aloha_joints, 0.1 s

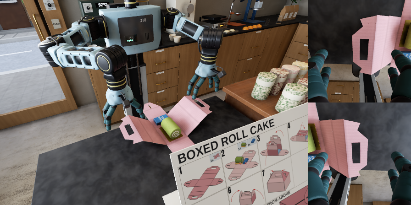R joints 82 40 -78 78 -97 95 -55, 562 -234 142, 1 1 -100, 3 -100 -1, 110, tips 19 -63 131, 19 63 131, -19 63 131, -19 -63 131. L joints 70 24 -60 78 -113 106 -43, 550 130 141, 0 -1 -100, 3 -100 1, 111, tips 19 63 131, 19 -63 131, -19 -64 131, -19 63 131. Torso joints 726. Base. Camera 1009 -309 522, -74 32 -59, 43 90 -4
[1.224, 0.420, -1.044, 1.358, -1.973, 1.842, -0.749, 0.99, 0.019, 0.063, 0.131, 0.019, -0.063, 0.131, -0.019, -0.064, 0.131, -0.019, 0.063, 0.131, 1.433, 0.705, -1.359, 1.354, -1.697, 1.653, -0.967, 0.98, 0.019, -0.063, 0.131, 0.019, 0.063, 0.131, -0.019, 0.063, 0.131, -0.019, -0.063, 0.131, 0.726, 0.000, 0.000, 0.000]

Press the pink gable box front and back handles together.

[1.098, 0.573, -0.928, 1.549, -1.870, 1.733, -0.748, 0.79, 0.019, 0.051, 0.131, 0.019, -0.051, 0.131, -0.019, -0.052, 0.131, -0.019, 0.051, 0.131, 1.355, 0.834, -1.274, 1.425, -1.598, 1.513, -1.061, 0.80, 0.019, -0.052, 0.131, 0.019, 0.053, 0.131, -0.019, 0.053, 0.131, -0.019, -0.052, 0.131, 0.726, 0.000, 0.000, 0.000]
